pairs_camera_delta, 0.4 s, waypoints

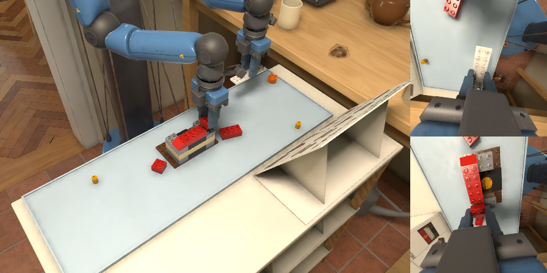R 8 -48 977, -3 67 74, -62 -59 51, 30. L 137 -207 1105, -3 67 74, -62 -59 51, 25. Base. Camera 804, 3 -67 -74

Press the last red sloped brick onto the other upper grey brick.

R: position x=-1 y=+10 z=+10 rotation rx=+0.0 ry=+0.1 rz=-0.1 grip=-30 | L: position x=+0 y=+0 z=+0 rotation rx=-0.1 ry=+0.0 rz=-0.1 grip=-6 | base forward=+0 left=+0 turn_left=+0.0
